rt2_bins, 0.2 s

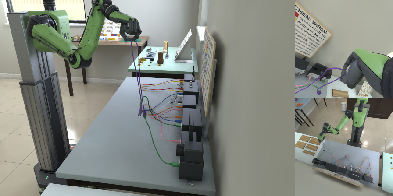R 649 -360 485, 27 -28 -92, 91 -24 33, 0, tips 18 39 107, 19 51 108, 7 45 63, -10 43 55. Base. Camera 914 -1302 663, -19 89 -41, 98 21 0

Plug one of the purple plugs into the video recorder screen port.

0 128 128 128 128 128 128 254 128 128 128 128 128 128 128 128 128 128 128 128 128 128 128
